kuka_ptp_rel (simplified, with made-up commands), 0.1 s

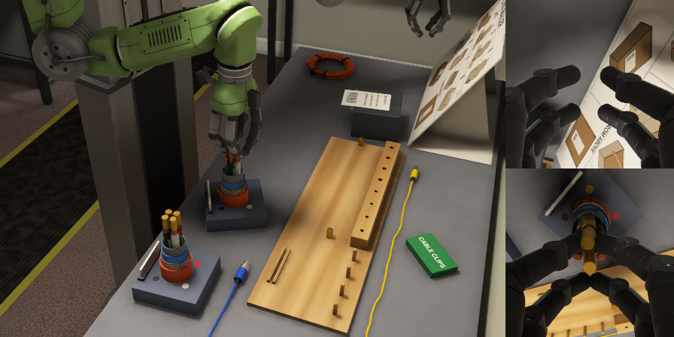R joints -26 -51 45 116 54 -140 -5, 248 -115 969, 0 -1 -100, 8 100 -1, 7, tips 19 -13 147, 18 11 147, -18 6 146, -18 -7 146. L joints 54 38 -27 103 117 151 -81, 354 574 978, 0 0 -100, 82 58 0, 15, tips 18 16 147, 18 -15 147, -18 -15 147, -18 15 147. Torso joints 845. Base. Camera 794 -866 1626, -45 66 -61, 83 56 0

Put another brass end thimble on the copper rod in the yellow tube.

R: GRIP(4.6)
R: SET_thumb({thumb_x 0.0, thumb_y -4.0, thumb_z 1.0})
R: SET_index({index_x 0.0, index_y 2.0, index_z 1.0})
R: SET_middle({middle_x 0.0, middle_y 1.0, middle_z 1.0})
R: SET_ring({ring_x 0.0, ring_y -1.0, ring_z 1.0})
L: GRIP(15.2)
